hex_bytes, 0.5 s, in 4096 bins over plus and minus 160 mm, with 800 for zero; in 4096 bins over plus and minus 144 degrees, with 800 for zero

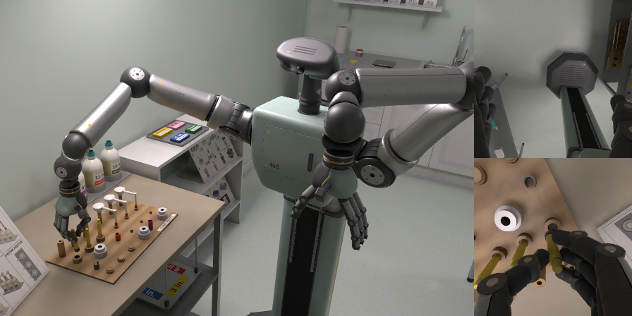R -475 829 1101, -3 100 -3, -71 -4 -71, 9, tips 0 -12 144, 23 8 146, 0 14 147, -23 8 146. L 218 520 758, 0 100 0, -83 0 56, 126, tips 0 76 145, 23 -74 147, 0 -74 147, -23 -74 147. Base. Camera 940, 2 44 90, 100 -5 0

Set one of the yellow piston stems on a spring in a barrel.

3E268B4E3800800800FFF8008008008008008008007EB7F78008008007FC8007FF800800800000800800800800800800800800800800800800800800800
